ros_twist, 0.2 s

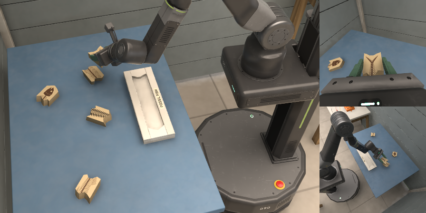R 633 -110 136, 44 -68 -59, -84 -54 1, 55. Base. Camera 604 971 1112, -11 -63 -77, -99 17 1

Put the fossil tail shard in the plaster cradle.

twist: {linear: {x: -0.205, y: 0.098, z: -0.066}, angular: {x: -0.10, y: -0.07, z: -0.71}}
gripper: {position: 0.045}
cmd_vel: {linear: {x: 0.000, y: 0.000}, angular: {z: 0.00}}
